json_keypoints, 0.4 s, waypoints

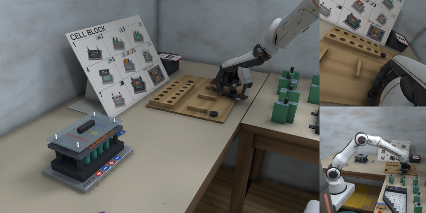R 532 -494 6, 2 12 -99, 98 -19 0, 16, tips 24 40 155, 24 93 157, 9 62 105, -14 57 94, -31 56 84. Base. Camera 173 497 469, 51 -74 -44, -83 -56 0
{"arm": {"points": [529.7, -508.3, 125.0, 515.0, -491.1, 5.8, 550.0, -497.9, 5.8], "thumb": [24.3, 40.3, 154.7], "index": [24.2, 92.7, 156.7], "middle": [9.3, 61.7, 105.5], "ring": [-14.2, 57.0, 93.8], "little": [-30.7, 55.8, 84.2]}, "base": [0.0, 0.0, 0.000]}

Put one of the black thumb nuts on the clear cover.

{"arm": {"points": [529.3, -507.9, 124.8, 518.7, -491.7, 5.6, 546.3, -496.9, 5.7], "thumb": [24.3, 45.2, 154.8], "index": [25.2, 87.8, 156.6], "middle": [9.3, 61.9, 105.8], "ring": [-14.3, 57.1, 93.2], "little": [-30.4, 55.8, 84.3]}, "base": [-0.8, -0.3, 0.000]}
